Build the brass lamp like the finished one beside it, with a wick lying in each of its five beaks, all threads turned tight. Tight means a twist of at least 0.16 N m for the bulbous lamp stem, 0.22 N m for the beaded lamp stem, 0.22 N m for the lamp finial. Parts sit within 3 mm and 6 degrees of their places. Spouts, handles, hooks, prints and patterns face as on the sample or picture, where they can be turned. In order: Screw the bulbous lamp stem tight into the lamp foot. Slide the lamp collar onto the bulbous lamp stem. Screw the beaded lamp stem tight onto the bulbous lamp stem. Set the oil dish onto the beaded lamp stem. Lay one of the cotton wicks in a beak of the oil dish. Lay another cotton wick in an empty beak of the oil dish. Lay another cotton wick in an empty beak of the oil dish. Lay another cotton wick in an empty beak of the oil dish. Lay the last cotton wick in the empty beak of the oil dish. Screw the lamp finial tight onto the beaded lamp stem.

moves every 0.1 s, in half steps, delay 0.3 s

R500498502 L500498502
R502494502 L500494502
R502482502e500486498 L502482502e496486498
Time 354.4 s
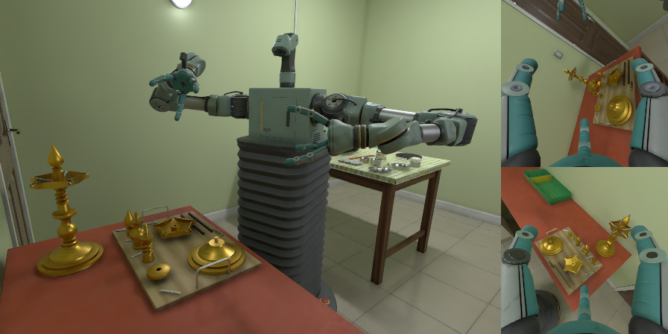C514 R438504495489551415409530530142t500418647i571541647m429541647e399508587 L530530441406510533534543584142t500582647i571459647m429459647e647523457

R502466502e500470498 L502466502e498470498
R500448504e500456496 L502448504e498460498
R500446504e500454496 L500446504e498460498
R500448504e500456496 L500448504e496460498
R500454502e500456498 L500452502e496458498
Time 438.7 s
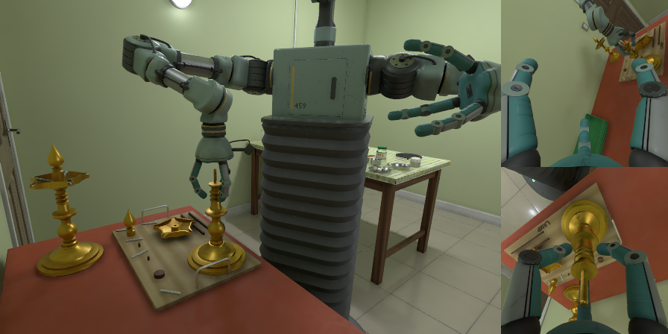C514 R478563426500600500483500401044t500470646i526515646m474515646e425474462 L568501375402510517520543588142t500582647i571459647m429459647e680494410

hold
hold
hold
hold
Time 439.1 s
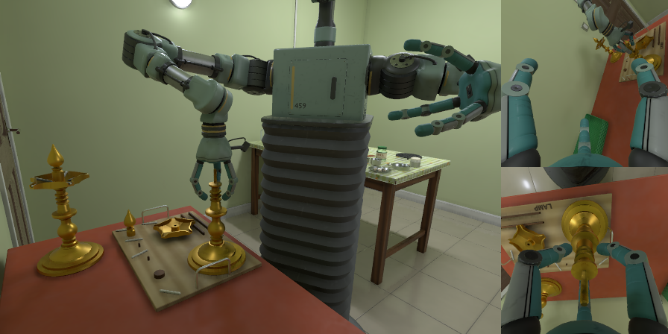C514 R478563426500600501501501400044t500470646i526515646m474515646e426473461 L568501375402510517520543588142t500582647i571459647m429459647e680494410

hold
hold
R500500504
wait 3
Rt500503500i497498500m503499500
Rt500511500i490494500m510495500
Ri490494500
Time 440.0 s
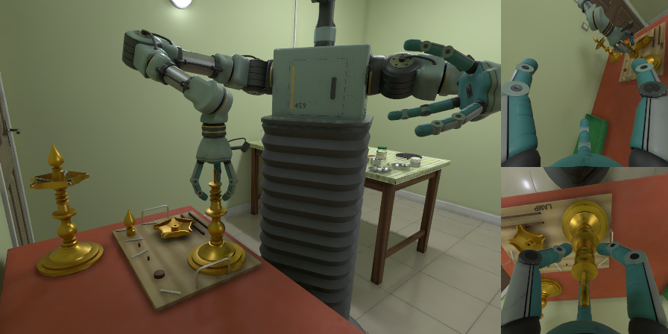C514 R478563426500600501501501400044t500470646i526515646m474515646e426473461 L568501375402510517520543588142t500582647i571459647m429459647e680494410

Rt500510500i491495500m509495500
Rt500506498i491495496m509495496
Rt500517491i477487485m522487486
R498498502498504500500t500526483i466480472m533481473
R500498502500528500500t500525484i468481474m532482475e498502500
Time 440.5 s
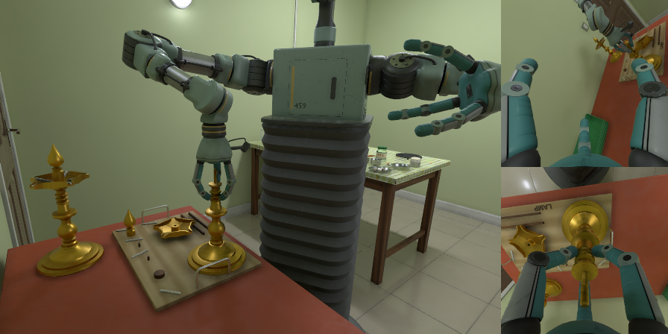C514 R478563426500600501501501400025t500480647i518510647m482511647e426473461 L568501375402510517520543588142t500582647i571459647m429459647e680494410

R500496502500560500500t500526484i467481473m533481474
R500496502500592500500i466481472m533481473
R500496502500612500500t500526483m533480473
R500496504500622500500
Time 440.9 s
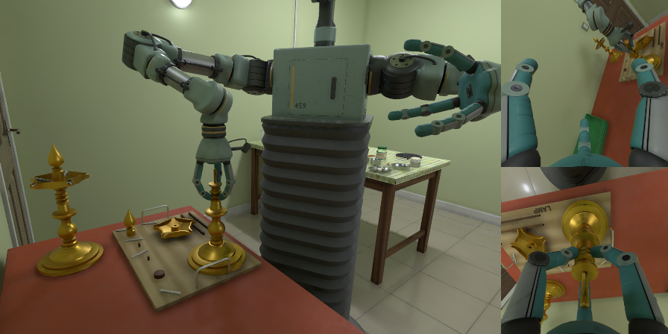C514 R478563426500600501485501401022t500481645i517509646m484510645e426474461 L568501375402510517520543588142t500582647i571459647m429459647e680494410

R500496502500626500500
R502496502500628500500
R502496502500628500500
R502496502500628500500
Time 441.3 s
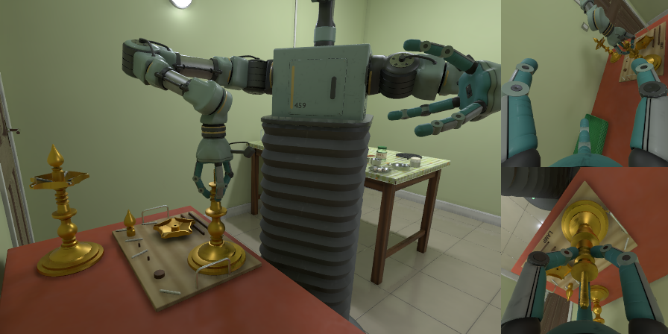C514 R478564426500600500416501445022t500481645i517509646m484510645e424480463 L568501375402510517520543588142t500582647i571459647m429459647e680494410

R500496502500628500500
R500494502500628500500
R502494502500626500500
R502496502500626500500
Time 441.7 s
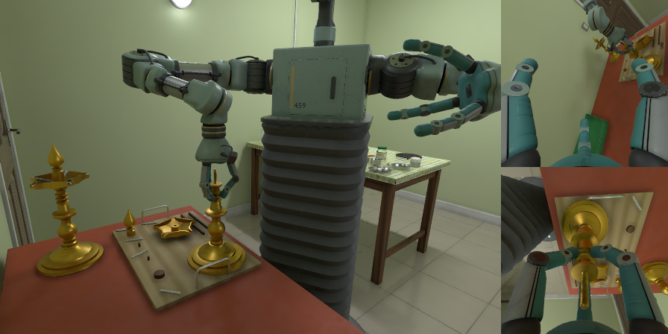C514 R478564426500600500401500513022t500481645i517509646m483510645e422486465 L568501375402510517520543588142t500582647i571459647m429459647e680494410

R500496502500628500500
R500496502500628500500e500526504
R500496502500628500500t500526484i465482472
R500496502500626500500
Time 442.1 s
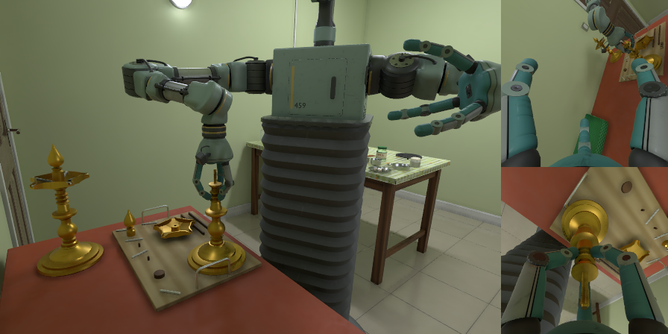C514 R478564426500600500440500580022t500481645i517509646m484510645e422493466 L568501375402510517520543588142t500582647i571459647m429459647e680494410

R500496502500628500500
R500496502500628500500
R500496502500628500500
R500496502500626500500
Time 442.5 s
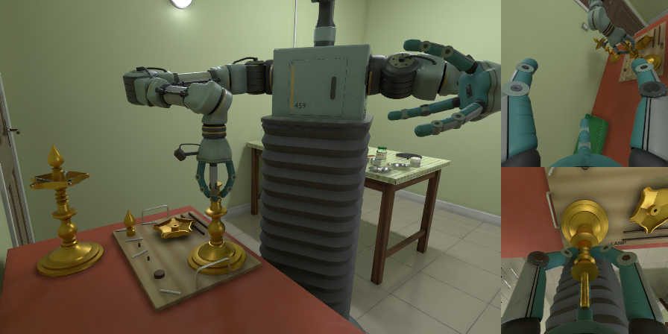C514 R478564426500600500516500599022t500481645i517509646m484510645e422498467 L568501375402510517520543588142t500582647i571459647m429459647e680494410

R500496502500626500500
R500496502500626500500
R500496502500628500500
R498496502500628500500
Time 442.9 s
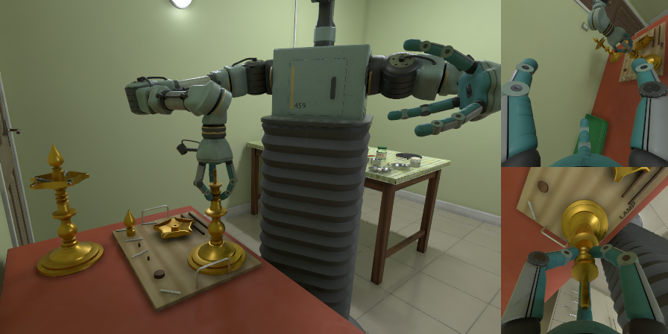C514 R478564426500600500588500548022t500481645i517509646m484510645e423505469 L568501375402510517520543588142t500582647i571459647m429459647e680494410

R498496502500624502500
R498496502500612502500
R500496502500592502500
R498496502500558500500
